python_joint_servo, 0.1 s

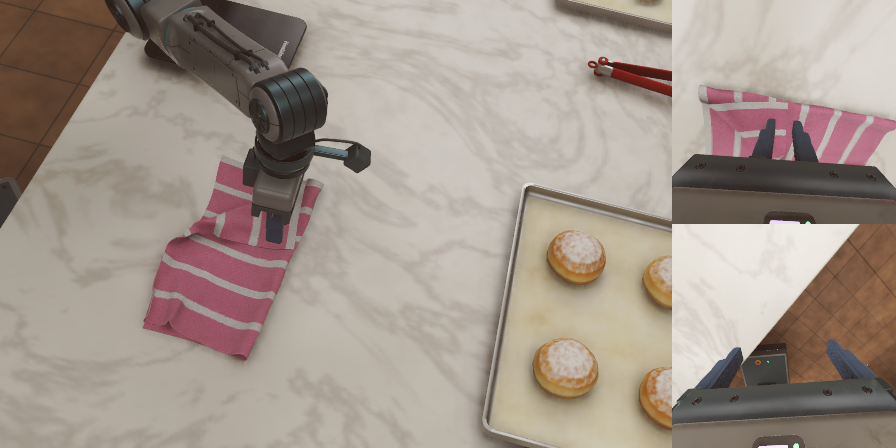R joints 48 0 68 0 -116 0, 724 -239 184, 0 0 -100, 0 -100 0, 110. L joints 25 17 82 16 -108 46, 608 378 50, 0 0 -100, 74 -67 0, 22. Torso joints 916. Camera 1259 -33 990, -51 39 -77, 51 86 10
right.servo_j([0.835, 0.000, 1.188, 0.001, -2.020, 0.001])
right.gripper.move(0.110)
left.servo_j([0.441, 0.291, 1.434, 0.279, -1.876, 0.794])
left.gripper.move(0.022)
torso.move(0.916)

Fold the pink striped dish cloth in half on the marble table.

left.servo_j([0.441, 0.293, 1.431, 0.279, -1.873, 0.805])
